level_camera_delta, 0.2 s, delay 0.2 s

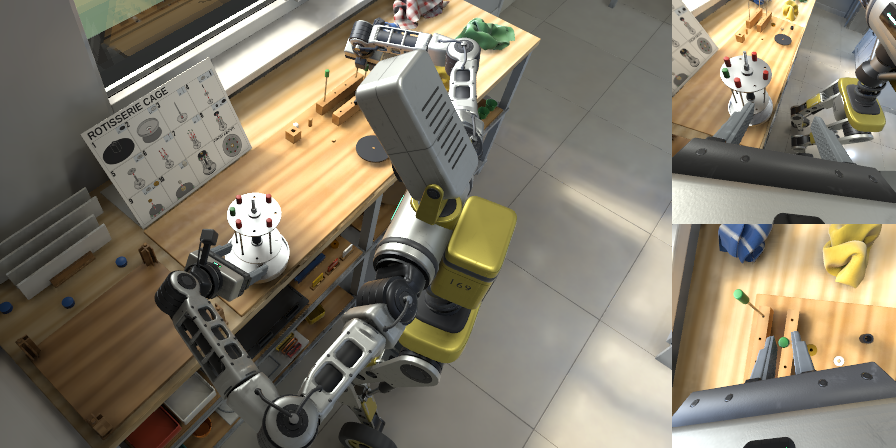R 171 1105 1405, 17 86 47, 94 0 -34, 21. L -122 964 591, 43 57 69, 85 0 -53, 80. Base. Camera 1276, 5 81 58, 100 -7 0

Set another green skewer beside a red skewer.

R500494500500500500479 L500500500 B500500500
